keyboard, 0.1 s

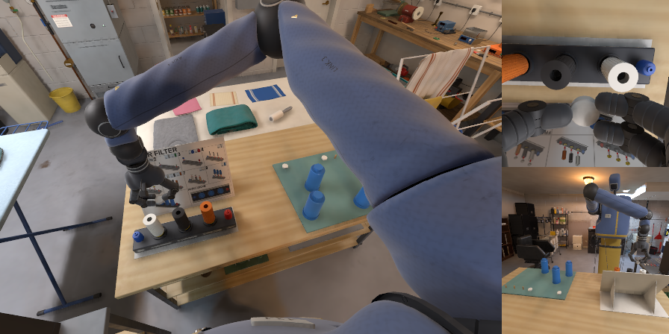R -328 641 416, 0 100 1, -97 0 -24, 20, tips 0 -24 159, 15 18 160, -15 19 160. Head -9 48. Camera 879, 0 74 67, 100 0 0

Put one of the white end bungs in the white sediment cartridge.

> a15 f4 s9 x15
